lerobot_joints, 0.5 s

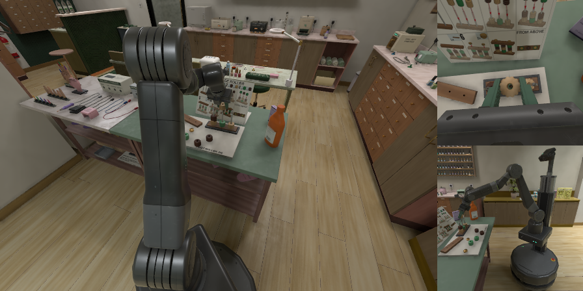R joints 35 38 70 -12 44 -157, 544 -463 157, 30 -39 -87, -79 -61 0, 33. Torso joints 236. Base. Head -32 43. Camera -98 -45 594, 62 -38 -68, -52 -85 0
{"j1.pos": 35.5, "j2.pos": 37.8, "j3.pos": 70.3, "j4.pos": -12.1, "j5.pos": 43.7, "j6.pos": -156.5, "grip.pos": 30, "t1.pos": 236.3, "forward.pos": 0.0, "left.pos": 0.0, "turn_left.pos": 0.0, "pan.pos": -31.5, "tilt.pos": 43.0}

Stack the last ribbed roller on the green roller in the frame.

{"j1.pos": 35.6, "j2.pos": 41.6, "j3.pos": 75.1, "j4.pos": -14.5, "j5.pos": 35.2, "j6.pos": -153.5, "grip.pos": 21, "t1.pos": 236.3, "forward.pos": 0.1, "left.pos": -0.1, "turn_left.pos": 0.0, "pan.pos": -31.4, "tilt.pos": 43.0}
